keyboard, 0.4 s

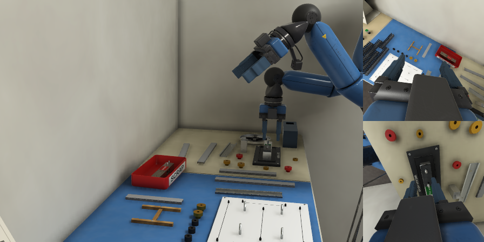R 338 405 1592, -1 100 0, -98 0 22, 39. L 166 126 1173, -74 66 -10, -13 0 99, 94. Base. Camera 497, 0 21 98, 100 0 0

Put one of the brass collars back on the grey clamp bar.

R> d69 f4 s1 x9
